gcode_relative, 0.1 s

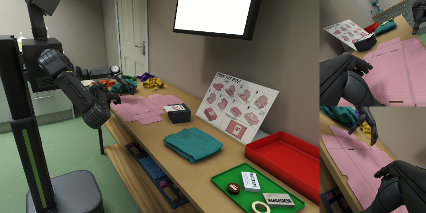R 382 -62 829, 17 12 -98, 89 40 21, 60, tips 13 -11 103, 13 88 104, 5 36 62, -9 34 56, -18 32 50. L 527 119 826, -13 -35 -93, -46 85 -25, 81, tips 13 10 103, 18 -89 104, 3 -90 105, -11 -90 102, -24 -88 86. Base. Camera -6 -1306 1379, 45 80 -40, 87 -49 0

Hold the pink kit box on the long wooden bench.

T1 G91 G1 X-0.4 Y-0.4 Z0.3 A0.0 B0.0 C0.0 S60.2
T2 G91 G1 X3.5 Y-12.7 Z0.3 A1.9 B-2.0 C-3.3 S80.6
